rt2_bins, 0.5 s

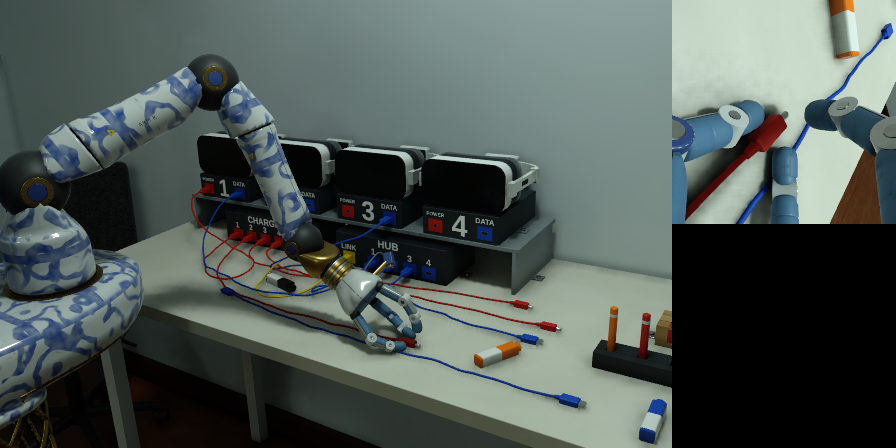R 410 -482 22, 8 -81 -58, -83 -38 41, 31, tips 0 -23 147, 20 12 147, -20 12 147. Base. Camera -526 -1036 612, 76 56 -33, 58 -81 -6

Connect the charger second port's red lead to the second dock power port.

0 128 128 123 128 128 128 235 128 136 126 119 123 125 137 122 124 128 128 128
